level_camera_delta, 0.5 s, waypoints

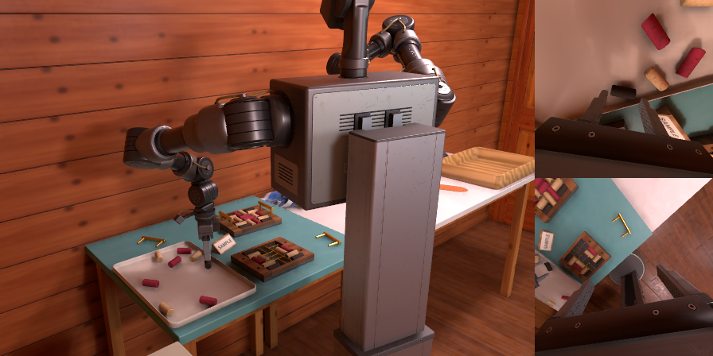R 220 414 1464, 0 100 0, 99 0 17, 110. L -209 712 1374, 0 100 0, -14 0 99, 55. Base. Camera 766, 0 32 95, 100 1 0

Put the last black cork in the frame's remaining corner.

R499501499 L500522498500500500460 B500500500
